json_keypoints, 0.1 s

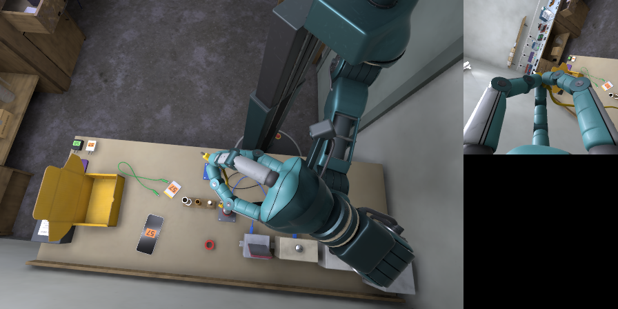R 78 -484 746, -91 -29 -30, 29 9 -95, 3, tips 0 -7 149, 9 5 151, -10 6 151. Base. Camera 154 -533 1072, -21 21 -95, 67 74 1
{"arm": {"points": [186.8, -449.5, 782.4, 74.5, -484.9, 756.8, 81.2, -482.9, 734.9], "thumb": [0.0, -6.8, 149.4], "index": [9.5, 5.5, 151.4], "middle": [-10.1, 5.8, 151.2]}, "base": [0.0, 0.0, 0.000]}

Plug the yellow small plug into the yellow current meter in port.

{"arm": {"points": [186.8, -447.3, 783.3, 75.2, -483.6, 756.3, 81.0, -481.8, 737.3], "thumb": [0.0, -5.4, 148.2], "index": [-4.1, 2.9, 144.8], "middle": [3.0, 3.8, 144.2]}, "base": [3.2, 0.0, -0.004]}
